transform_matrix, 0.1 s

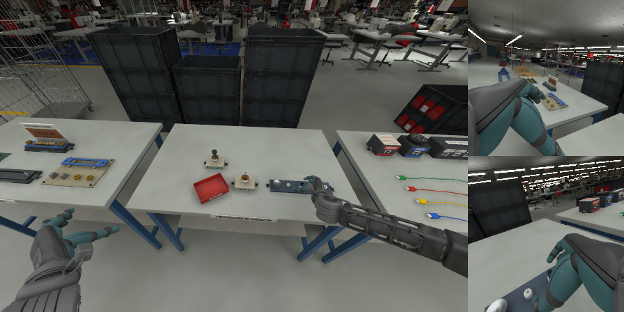R 550 -464 68, 68 19 -71, 34 -94 7, 43, tips 15 7 121, 15 86 122, 7 44 74, -10 40 66. L 509 258 291, 71 -19 -68, -51 -81 -30, 96, tips 15 12 123, 21 -106 124, 4 -106 125, -13 -107 122. Base. Head -19 45. Camera 237 -26 689, 67 -23 -71, -32 -95 0
right matrix: 0.653 0.339 0.677 0.550 0.289 -0.938 0.191 -0.464 0.700 0.071 -0.711 0.068; gripper: 0.043; thumb: 0.015 0.007 0.121; index: 0.015 0.086 0.122; middle: 0.007 0.044 0.074; ring: -0.010 0.040 0.066
left matrix: 0.491 -0.506 0.709 0.509 -0.558 -0.808 -0.190 0.258 0.669 -0.302 -0.679 0.291; gripper: 0.096; thumb: 0.015 0.012 0.123; index: 0.021 -0.106 0.124; middle: 0.004 -0.106 0.125; ring: -0.013 -0.107 0.122
base: 0.000 0.000 0.000
head: -0.330 0.785

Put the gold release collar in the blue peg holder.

right matrix: 0.654 0.465 0.596 0.566 0.426 -0.878 0.218 -0.437 0.625 0.112 -0.773 0.073; gripper: 0.030; thumb: 0.016 0.016 0.107; index: 0.016 0.076 0.108
left matrix: 0.490 -0.507 0.709 0.509 -0.558 -0.807 -0.191 0.258 0.669 -0.302 -0.679 0.291
head: -0.328 0.786
